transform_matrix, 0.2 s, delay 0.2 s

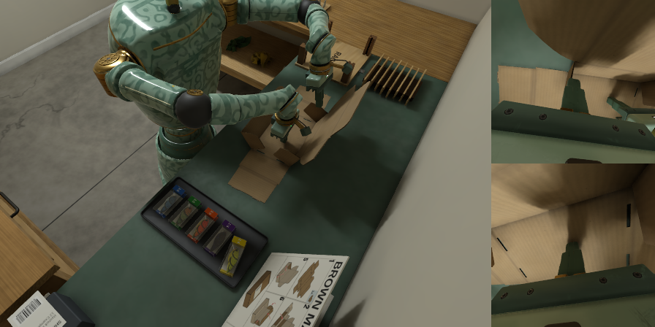R 519 47 15, -1 14 -99, 9 -99 -14, 0. L 558 195 99, 26 -8 -96, 6 -99 10, 0. Base. Camera 817 -555 817, -35 45 -82, 79 62 0
right matrix: 0.996 0.085 -0.012 0.519 0.086 -0.987 0.135 0.047 -0.001 -0.136 -0.991 0.015; gripper: 0.000
left matrix: 0.964 0.062 0.258 0.558 0.085 -0.993 -0.079 0.195 0.252 0.099 -0.963 0.099; gripper: 0.000
base: 0.000 0.000 0.000

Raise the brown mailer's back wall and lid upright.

right matrix: 0.996 0.082 -0.014 0.521 0.084 -0.988 0.134 0.046 -0.003 -0.134 -0.991 0.009
left matrix: 0.963 0.062 0.260 0.529 0.086 -0.993 -0.080 0.193 0.254 0.099 -0.962 0.078
